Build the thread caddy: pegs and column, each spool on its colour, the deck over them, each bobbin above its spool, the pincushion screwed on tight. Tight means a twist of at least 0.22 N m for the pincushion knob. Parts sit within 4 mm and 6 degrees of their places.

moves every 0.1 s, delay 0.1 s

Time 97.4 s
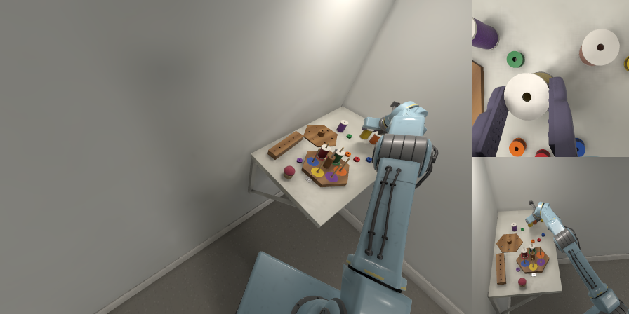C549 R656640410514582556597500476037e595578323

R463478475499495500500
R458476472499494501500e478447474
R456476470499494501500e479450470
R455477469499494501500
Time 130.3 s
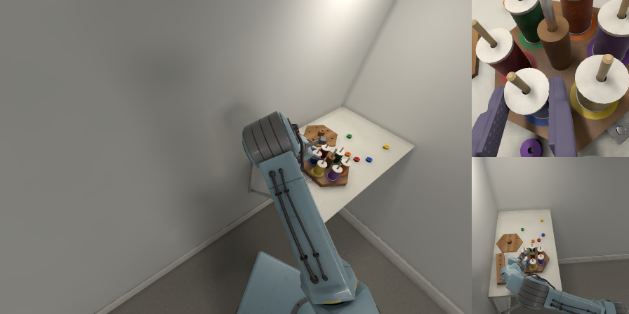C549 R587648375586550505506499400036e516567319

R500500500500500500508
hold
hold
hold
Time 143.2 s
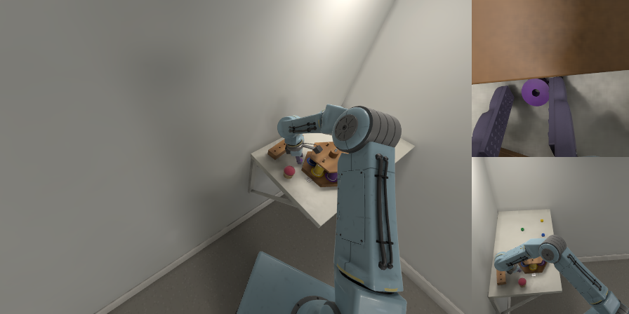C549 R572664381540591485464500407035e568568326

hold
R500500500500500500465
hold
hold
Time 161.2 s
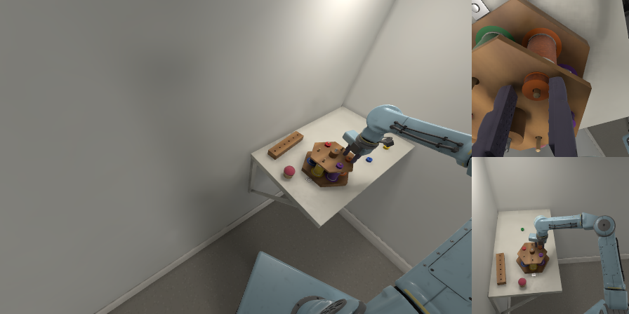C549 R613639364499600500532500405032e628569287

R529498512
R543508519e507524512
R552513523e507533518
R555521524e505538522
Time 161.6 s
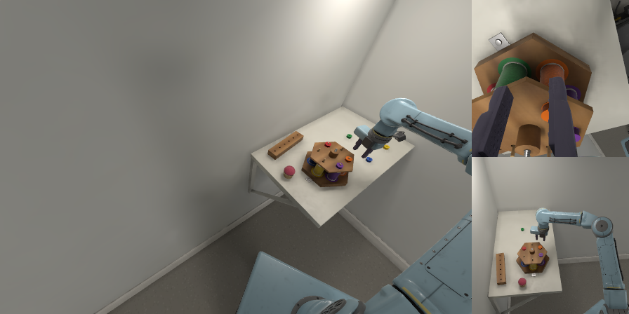C549 R627639370499600499532500405036e629573289

R553528523501500499500e503541525
R547531520e499541525
R542531518e494542527
R529530513
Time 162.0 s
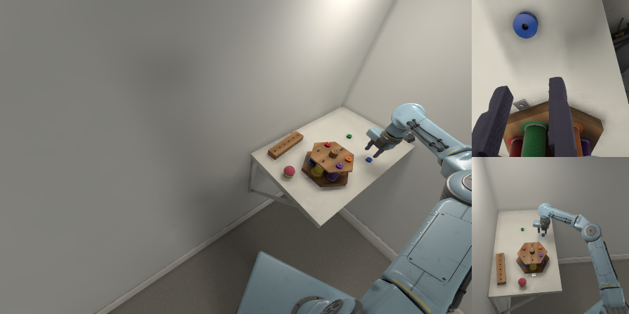C549 R649651380499600500532500405036e630591300

R514527506500500499500
R505517502
hold
hold
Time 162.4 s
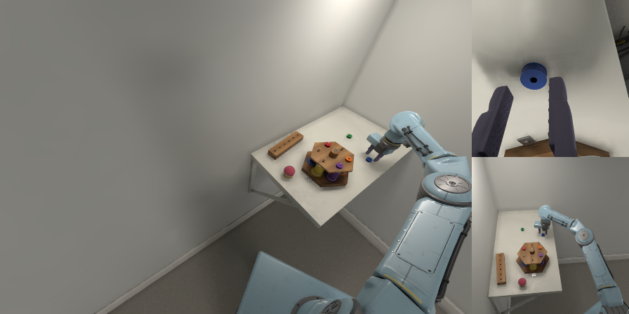C549 R655660382500600500532500405036e628602306

hold
R500506501
R499512502
R499513502
R499509502
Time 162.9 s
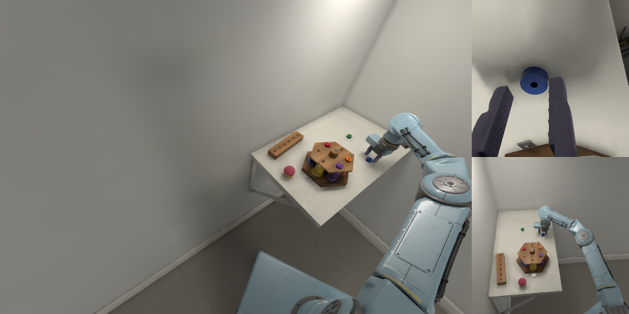C549 R655663383500600500532500405036e628603306

R500505501
hold
R500500500
R499500500500500500465
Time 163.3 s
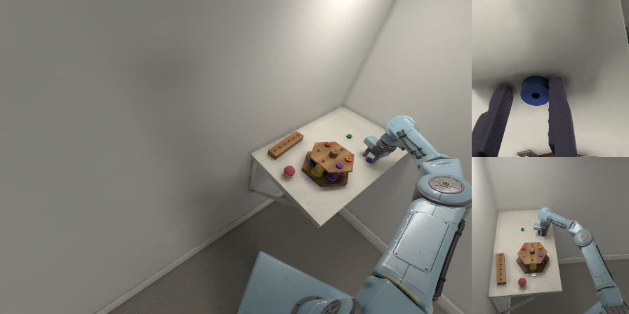C549 R655665383500600500532500405036e628605307

hold
R500500500
hold
hold
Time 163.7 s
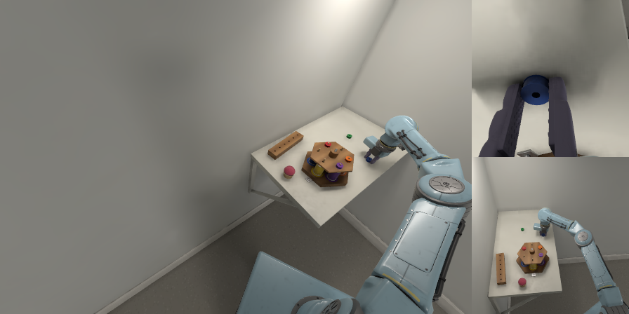C549 R655665383500600500532500405024e628605307

hold
hold
hold
R500485500
R497471500
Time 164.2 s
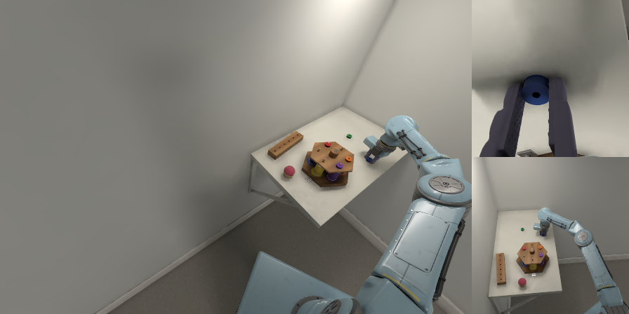C549 R655665383500600500532500405023e628603307

R486464499501498500500
R472465497500496500500
R459465496500494500500e501467486
R449467496500492501500e498467487
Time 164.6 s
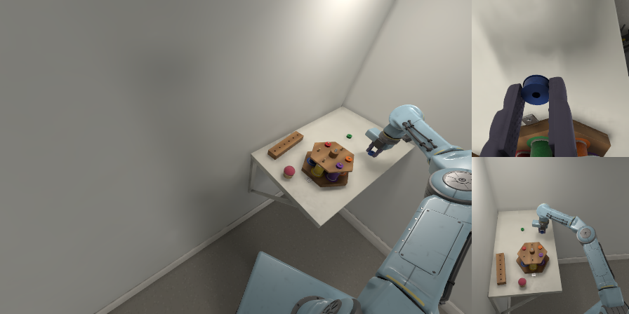C549 R648651383500600500535500406023e628594304

R443468495500491501500e494467489
R441469494500492501500e491468492
R441473495500492501500e488472496
R440477495500491501500e486475499
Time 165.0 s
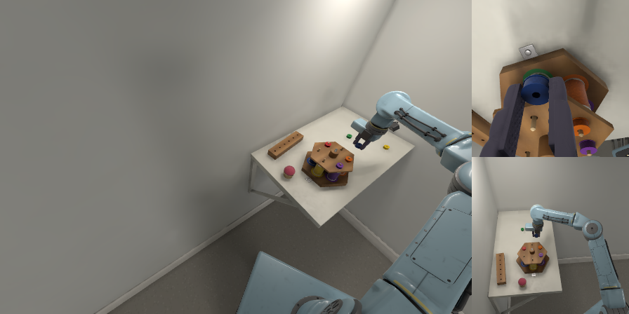C549 R625637381500600501546501411023e626579299

R438481495500491501500e484478501
R440485495500491501500e484482504
R449495495500492501500e487489506
R461505497500494501500e491496506
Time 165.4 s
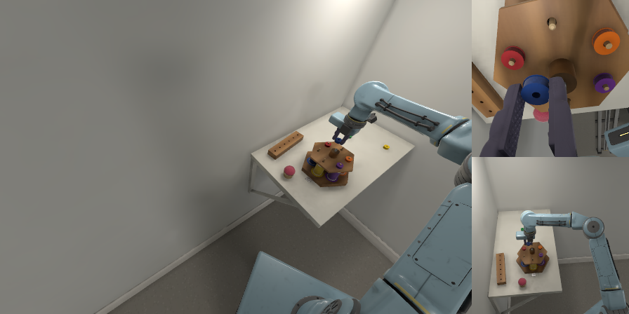C549 R596628378499600501559502420023e618569300

R478516498500497500500e498505506
R491523500500499500500
R498518500
R500507500
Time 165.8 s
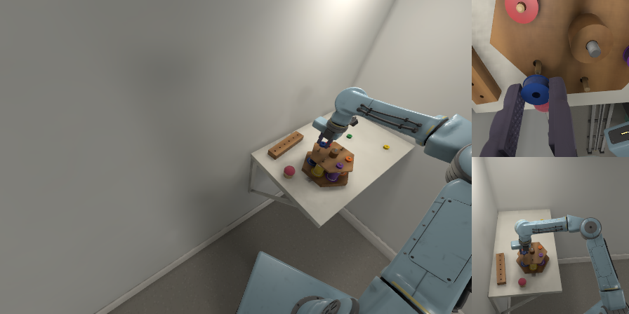C549 R588635377498600501562502422023e618571302

hold
hold
hold
R500504500
R499507501
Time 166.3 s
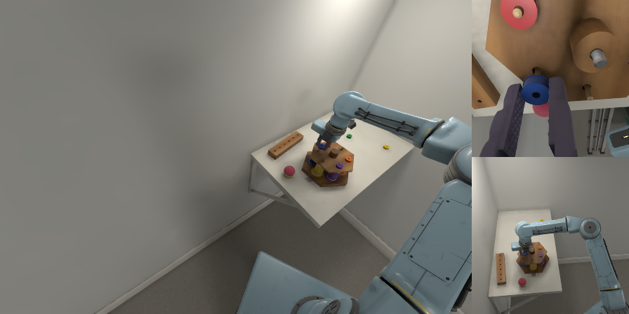C549 R588636377498600501562502422023e618572302

R499509501
R500509501
R501510500
R500509500
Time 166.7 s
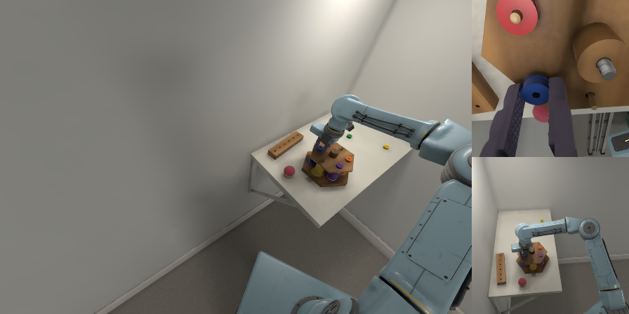C549 R587640378498600501562502422023e618573303

R500506500
hold
hold
R500500500500499500510
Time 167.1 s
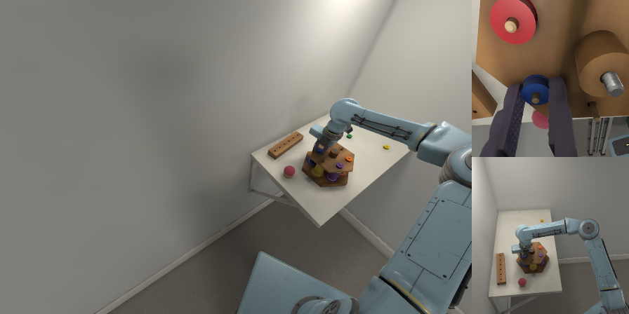C549 R588642378498600501562502422023e619574303

R500500500500499500508
hold
hold
hold
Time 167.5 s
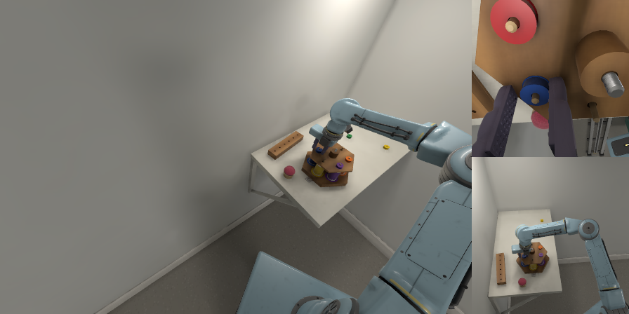C549 R588642378498600501563502423032e619575303

hold
R500486499e498494498
R501472499e496487495
R505465502499500500500e493485496
R512467507499500501504e493489499
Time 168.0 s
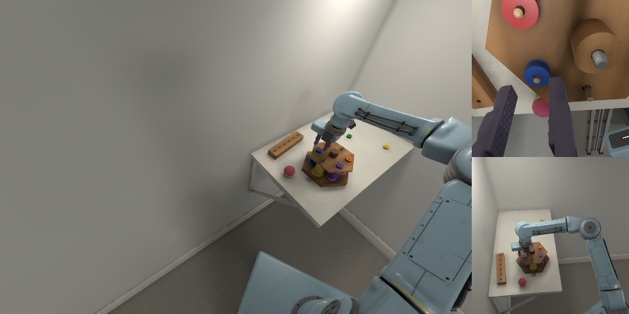C549 R588634378498600501563502422032e618572302

R523481517498500503500e496505508
R534495525497499504500e496519518
R538506528497499503500e495527523
R537508527497499502500e491530525
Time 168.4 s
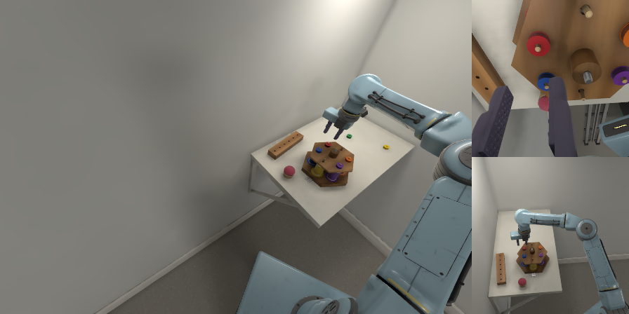C549 R599628386494600497564502423036e616573305

R536509526499498501500e490534527
R536512526502498498500e490533525
R536514525504498495500e486529524
R537515528506497492500e480528523
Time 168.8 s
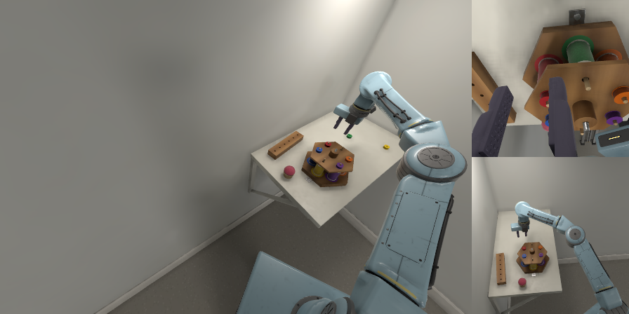C549 R615632397494600497565502424036e612587316

R543521533511496486500e482526520
R548524536516496481500
R547523535519495479500
R544522534520494479500
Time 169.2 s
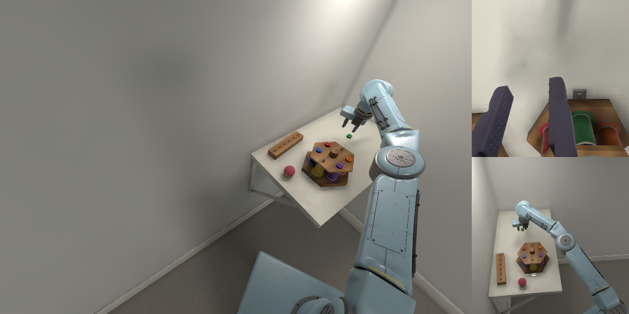C549 R636642412518597518570501429036e605600325

R541527531520494481500
R534532527518495483500
R522532518512497489500
R508528509506498495500
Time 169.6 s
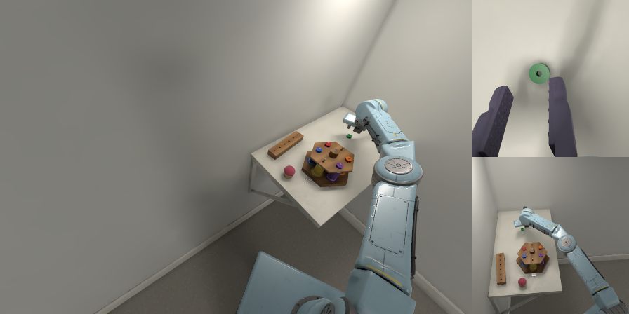C549 R651655423537583541575500434036e610609323

R502518504
hold
hold
hold
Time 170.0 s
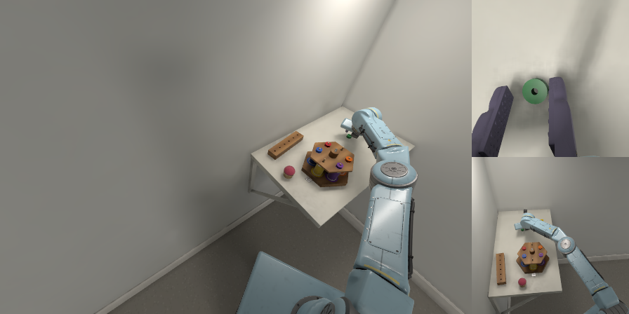C549 R651659424538582543575500434036e610611323

hold
R498506501
R497511502
R497513503
R498509502
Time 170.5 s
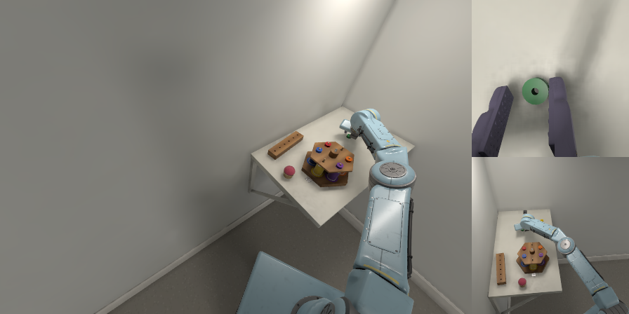C549 R650663424537582543575500434036e609613324

hold
hold
R500500500500500500465
hold
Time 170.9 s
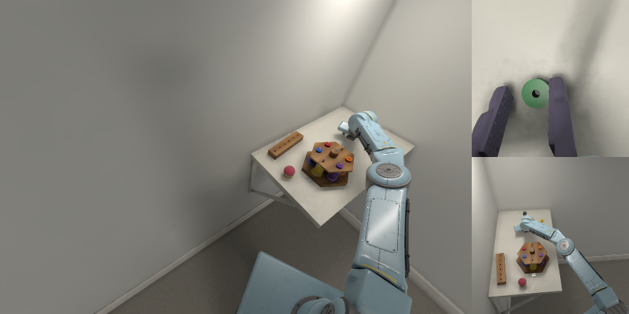C549 R650664425537582543575500434036e609614324

hold
hold
hold
hold
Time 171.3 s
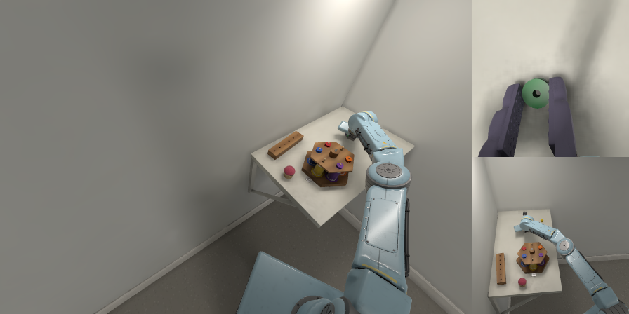C549 R650664425537582543575500434024e609614324

hold
hold
R499489499500501500500
R496478496
R491476489500503500500
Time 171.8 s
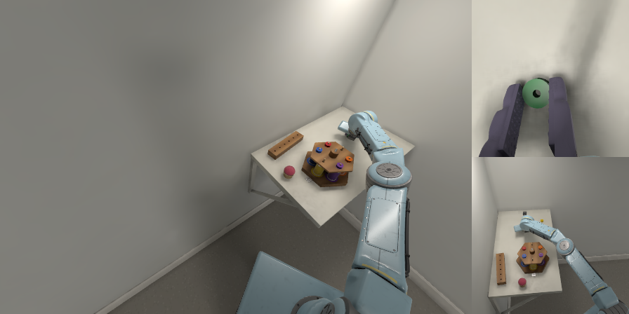C549 R650663425538582543575500434024e609613324

R487483482500505500500
R483486479500506500500e519471480
R478483473499507501500
R473479468499509501500
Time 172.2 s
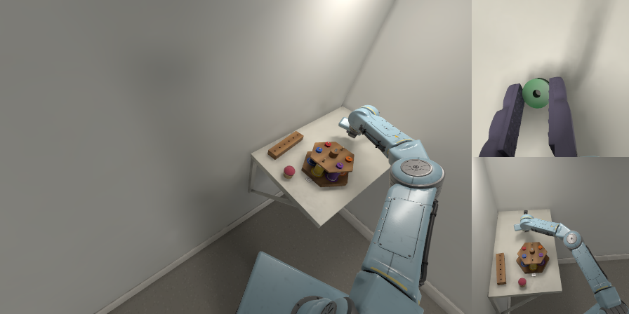C549 R645654418541582541571500429024e617600317

R470476462500511501500
R466474458500512501500
R464472455499512501500e492449477
R463471455499513501500e487451478
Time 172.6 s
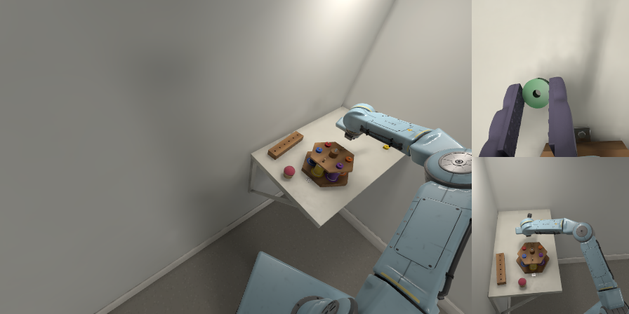C549 R632644402546582535559501420024e618579307

R465473457499512501500e482454480
R469478463499511501500e481461484
R476487472500509501500e484473489
R485501484e491488496
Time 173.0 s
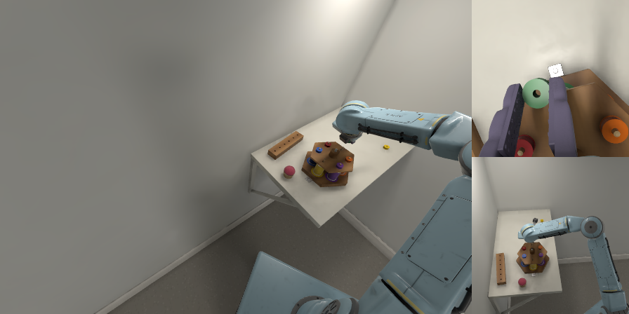C549 R616632382551582525543501410024e611557297

R493510493499502500500e497500502
R498509498
R499504500
hold
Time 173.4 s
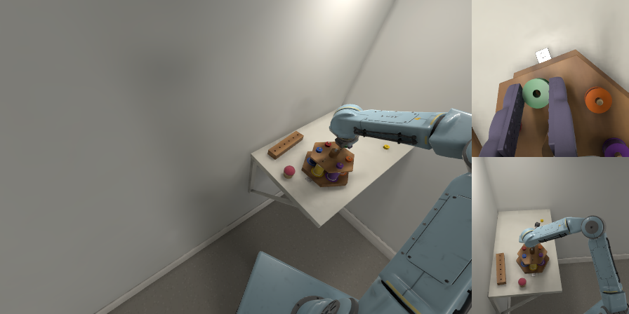C549 R613635379552582523540500409024e610557297

hold
hold
R500503501
R500507501
R500509501
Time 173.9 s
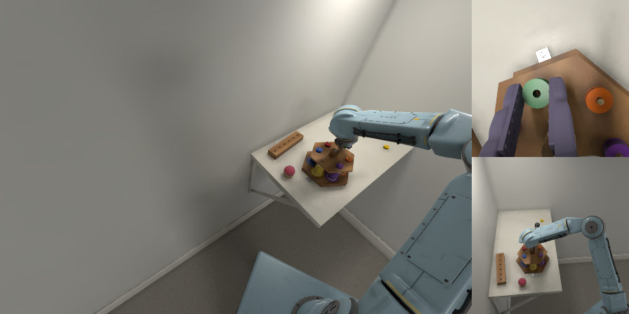C549 R613636379551583523540501409024e610558298

R500509500
R500510500
R500510500
hold
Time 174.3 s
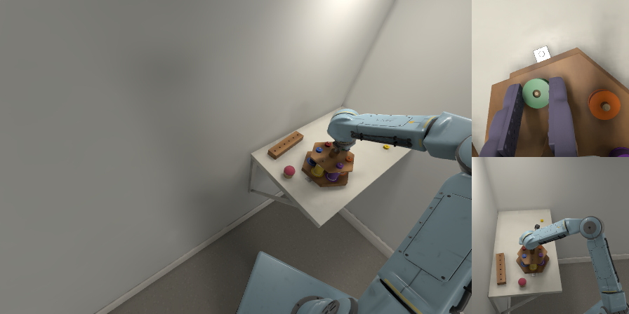C549 R613639379552582523540501409024e610559299

R500502500
hold
hold
R500500500500501500510
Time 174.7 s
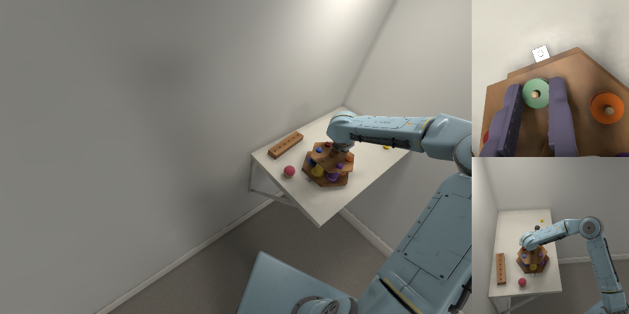C549 R613641379551582523541501409024e611560299

R500500500500501500507
R500500500500500500500
hold
hold
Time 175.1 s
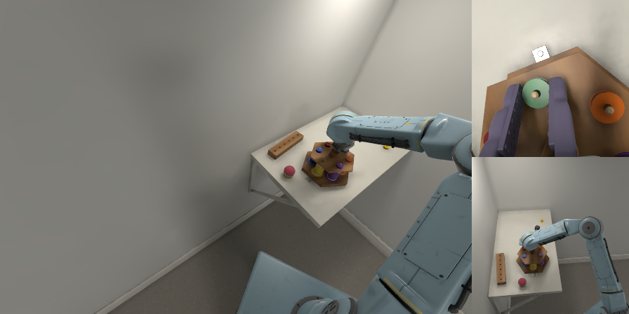C549 R613641379552582523540501408024e610560300

hold
hold
hold
R501491500
R504483500500500500504e501493493
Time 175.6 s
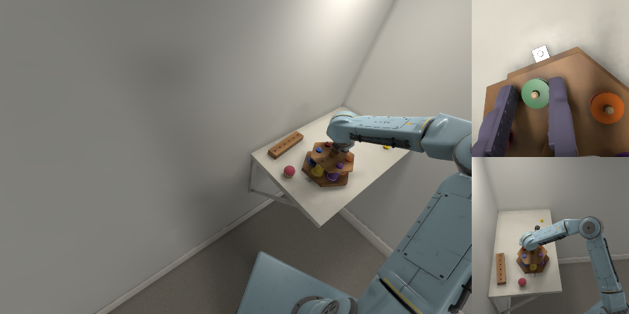C549 R613641379552582523540501408031e610560300

R512487502500499500500e507499493
R524499507500497499500e513509496
R537507512501496498500e519518498
R548511516501495498500e523525498
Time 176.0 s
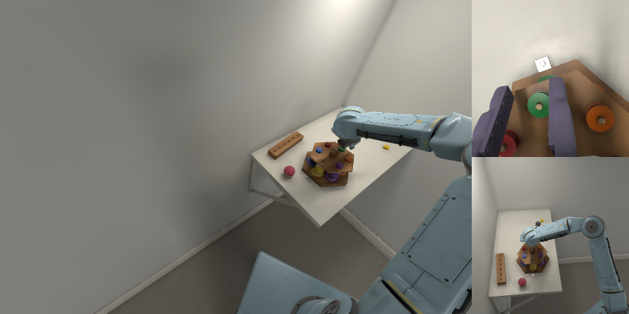C549 R620637381552582525543500410035e615562297

R554513517501495498500e525530499
R554514518501495498500
R555514518501494498500
R556514518501494498500
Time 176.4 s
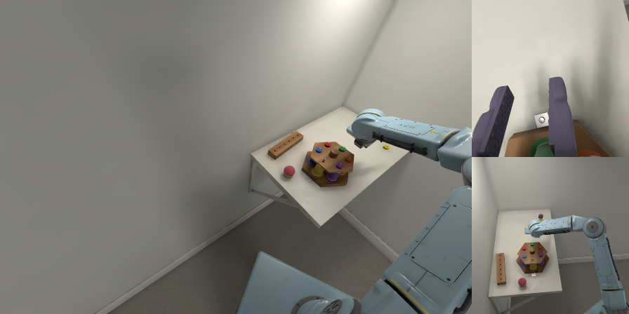C549 R640642388552581529548500412035e623572297

R556513518502494498500e517538504
R553513519502494498500e513540506
R553513518501494498500e508542510
R550513517501494498500
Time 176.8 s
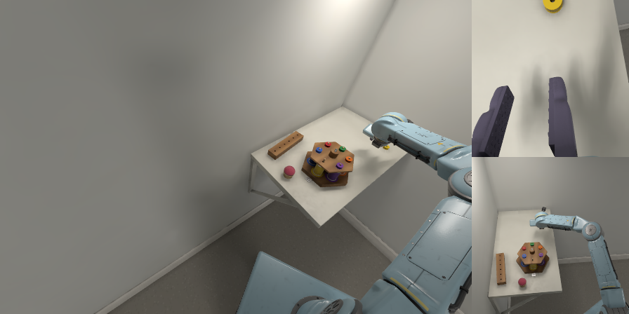C549 R667649397551579535556500417035e630593301

R543512515502495498500
R535510513502496499500
R528511510501497499500
R517515507
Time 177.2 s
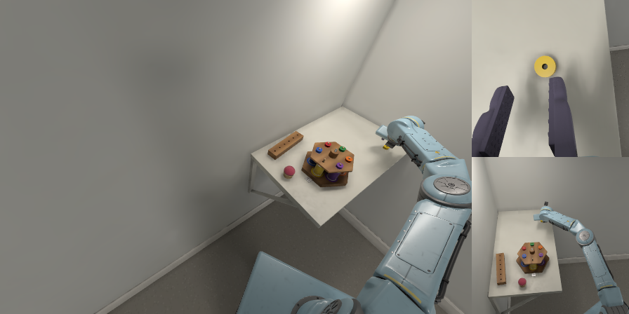C549 R683654402550577539561500421035e629605306

R507516504501499499500
R502510502
hold
hold
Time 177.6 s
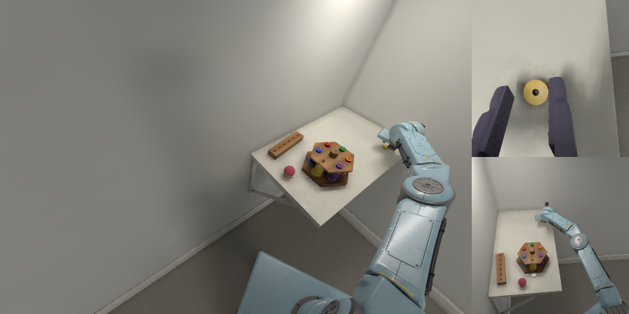C549 R688660403550577540563500422035e625613311

hold
hold
R499505501
R498510503
R498512503
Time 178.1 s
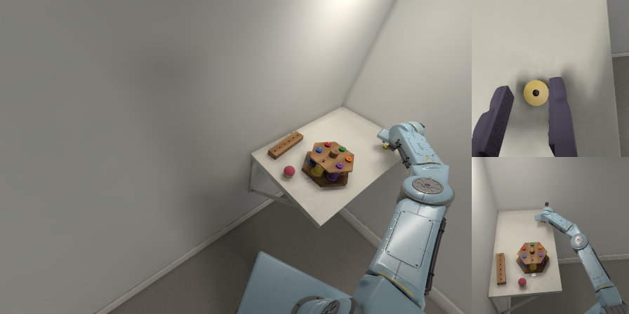C549 R688660404550576541563500422035e625613311

R498509502
R499505501
hold
R500500500
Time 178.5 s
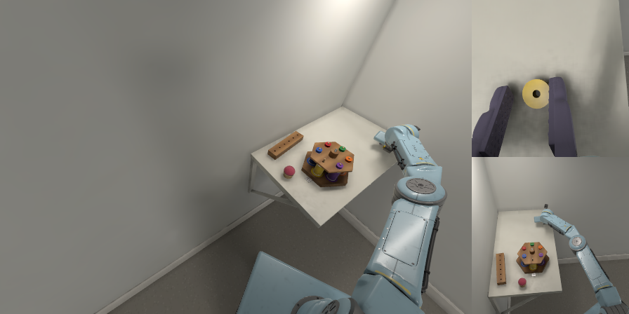C549 R687664405550577541563500422035e624616312

R500500500500500500465
hold
hold
hold
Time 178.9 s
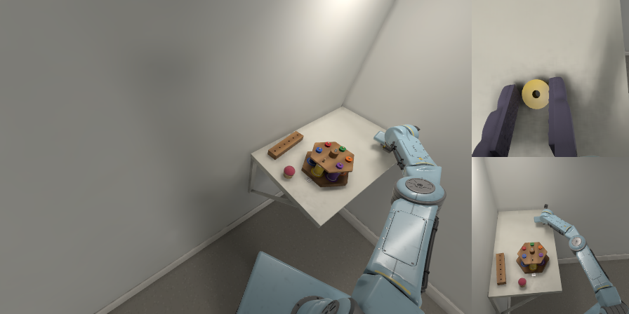C549 R687664405550577541563500422025e624616312

hold
hold
hold
hold
R499490499500499500500
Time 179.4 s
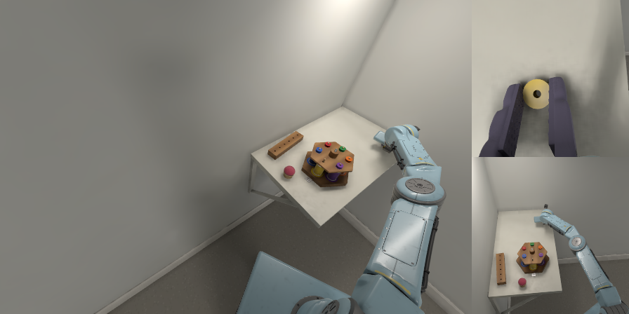C549 R687664405550577541563500422024e624616312

R497480498500498499500
R492480494501496499500
R487489491501493499500
R484492489502491498500
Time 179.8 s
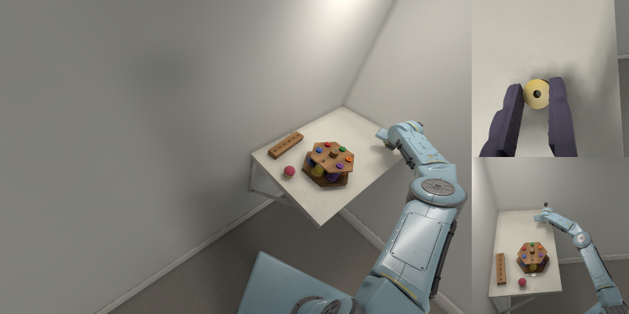C549 R685658403549576543566500425024e628610308

R481491488502489498500
R475490485503487498500
R471489482504485498500e519477462
R467488480504482497500e518481460
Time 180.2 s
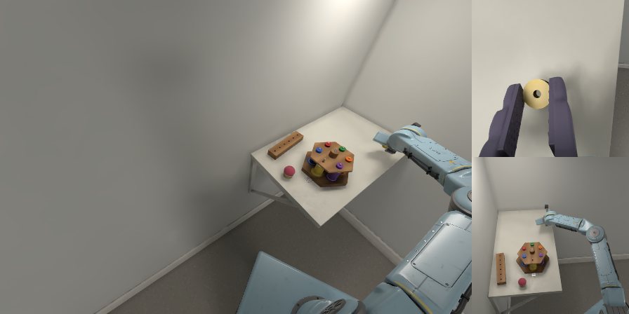C549 R674653396542571557580500440024e639596290

R460485476505478497500e517480456
R452481473505475498500e516483452
R448480473505473499500
R446481475504473499500
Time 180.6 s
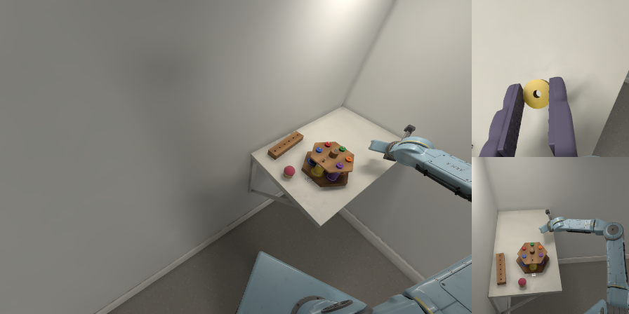C549 R654645385521565573596501472024e645588270

R443481478502472500500e502482472
R441480481500472500500e501488479
R442481484498473500500e502498486
R442482486496474500500e504507493
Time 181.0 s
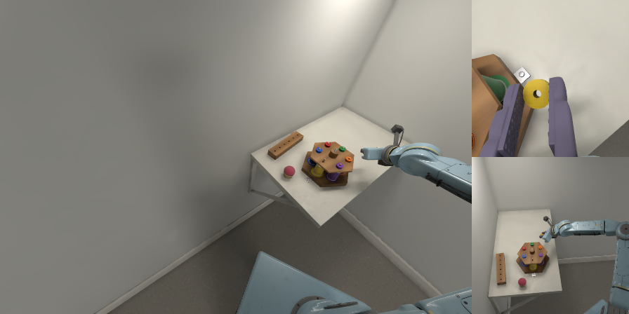C549 R632638377494564576600500508024e646583261

R441482489494473499500e504511502
R439481490493473498500e501509512
R439482491493473498500e497505519
R443484492494474497500
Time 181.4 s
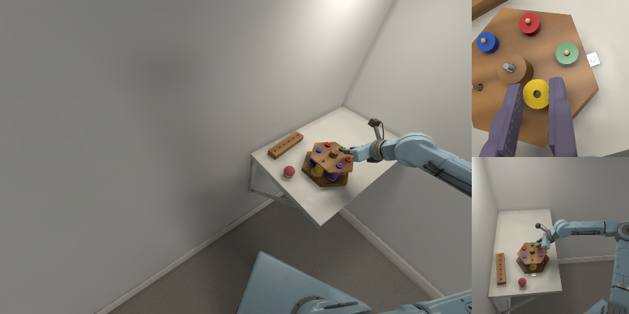C549 R606630371468571563589500545024e647585261

R454494494495479498500
R465505495496484498500
R480516497498491499500
R492521499499496500500
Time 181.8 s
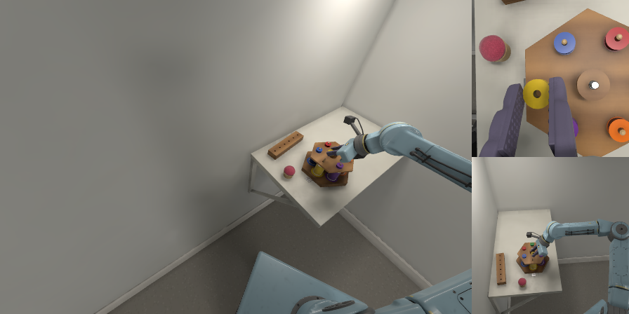C549 R588631368455576547573501568024e644587271

R499515500
R500506501
hold
R500501500
